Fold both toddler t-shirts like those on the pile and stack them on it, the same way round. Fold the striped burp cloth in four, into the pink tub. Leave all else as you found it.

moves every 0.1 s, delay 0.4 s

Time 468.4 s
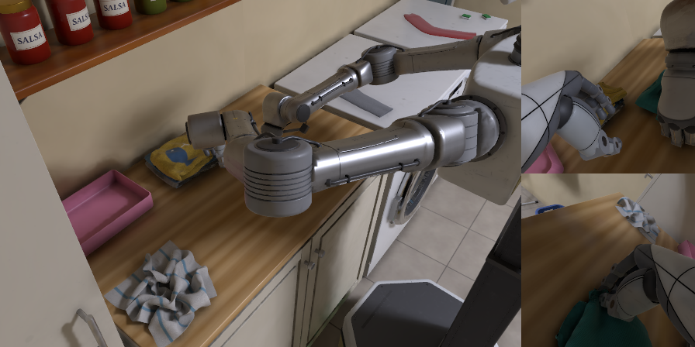C542 R502726487503600498449500414000t519549631i526562635m506558634r489556632e589662550 L471689476516597516536509407038t514477634i525422635m507422636r488421631e507611370

R503486502499503499500t503527485
R503486502499503498500t503527485r500499500
R503486502499503498500t503528485
R503487502499503498500t503528485
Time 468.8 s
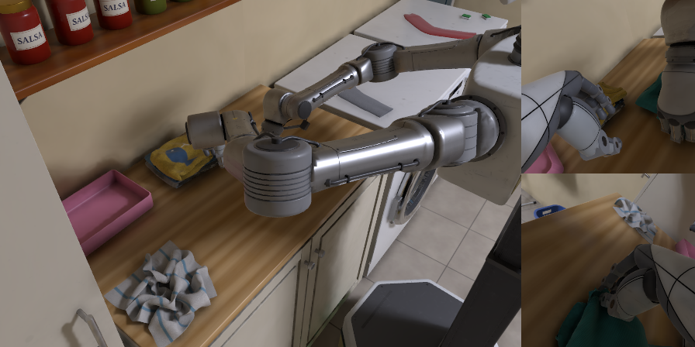C542 R503723488504600497447500415000t519550631i526561635m506558633r489556632e589660552 L471689476516597516536509407038t514477634i525422635m507422636r488421631e507611370

R503487503498502499500t503528485m500491496
R503487502498502499500t503528484
R503491501t503528484i493477489r500499500
Rt503528484
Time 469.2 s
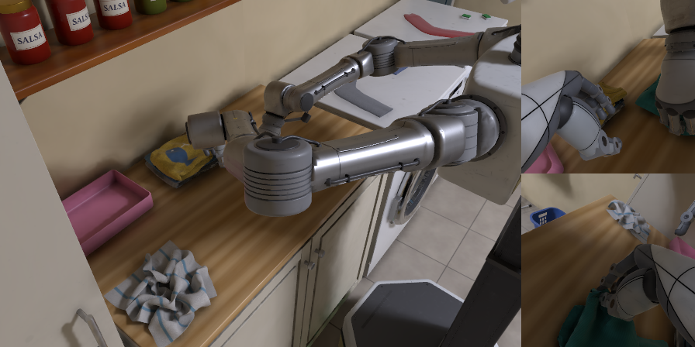C542 R503717489507600496443500418000t519550631i528561636m506558634r489555632e589657554 L471689476516597516536509407038t514477634i525422635m507422636r488421631e507611370

Rt503528484
Rt503528484i494476489
Rt503528484
Rt503528484
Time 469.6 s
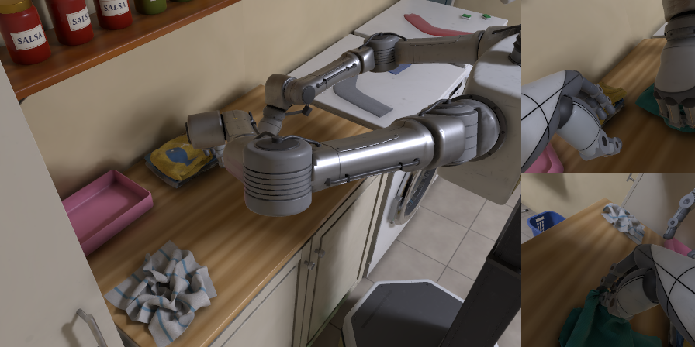C542 R504713489508599493441499419000t519551631i527561636m506558634r489555632e590655556 L471689476516597516536509407038t514477634i525422635m507422636r488421631e507611370

Rt503528484
R503498501t503528484
Rt503528484
R502499500t503528484
Rt503528484
Rt503528484
R503494502500502499500t503528484
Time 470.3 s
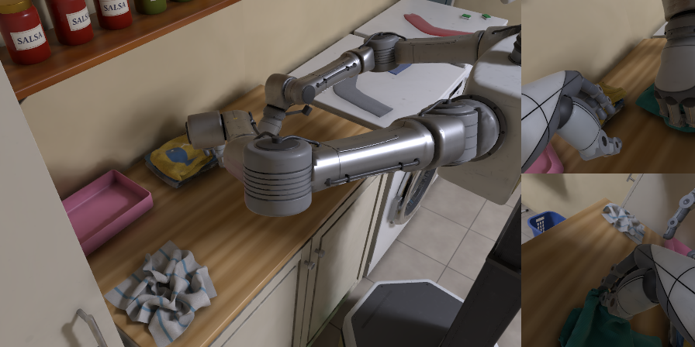C542 R504713490508599494441500419000t519551631i527561636m506558634r489554632e590655556 L471689476516597516536509407038t514477634i525422635m507422636r488421631e507611370

R506486507499504499500t503528484
R508480510498505499500t503528484
R510479511498505498500t503528484
R510479512498506498500t503528484
R510481512498506498500t503528484
